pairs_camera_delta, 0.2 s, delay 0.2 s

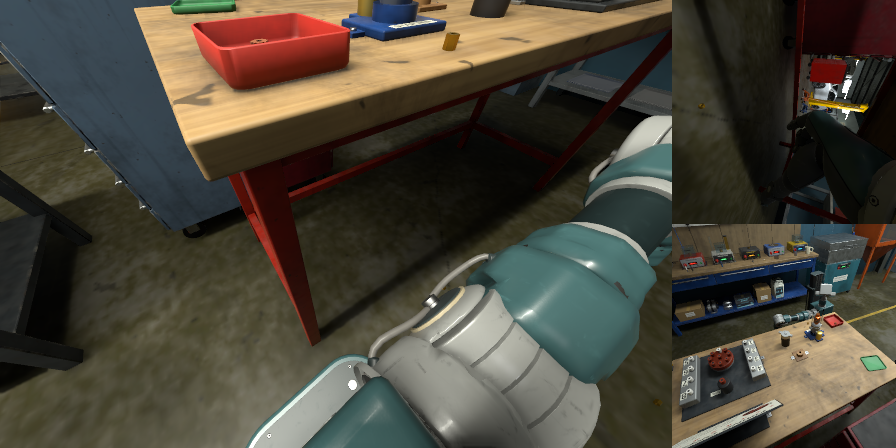R 484 153 640, 59 1 80, -66 -57 49, 72, tips 15 -13 123, 15 106 124, 6 44 74, -10 40 66, -22 39 60. Base. Head -38 50. Camera 913, 0 -64 -77

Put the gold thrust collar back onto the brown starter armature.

position x=+0 y=+24 z=+30 grip=-1 thumb thumb_x=+0 thumb_y=+0 thumb_z=+0 index index_x=+0 index_y=+0 index_z=+0 middle middle_x=+0 middle_y=+0 middle_z=+0 ring ring_x=+0 ring_y=+0 ring_z=+0 little little_x=+0 little_y=+0 little_z=+0 | head pan=+0.1 tilt=+0.0
